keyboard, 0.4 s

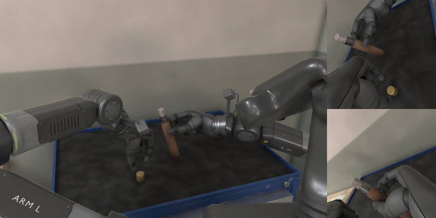R 22 384 719, -93 29 -21, -22 0 98, 19, tips 15 29 124, 24 63 125, 6 64 125, -10 42 56, -22 42 51. L -57 433 620, 0 100 0, -61 0 -79, 20, tips 15 -22 124, 15 -71 126, 6 -44 74, -10 -40 66, -21 -39 60. Camera 494, 0 41 91, 100 -1 0

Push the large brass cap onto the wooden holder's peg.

R> a1 f3 x15 L> a2 f17 x1 thumb 0 -1 0 index 1 1 0
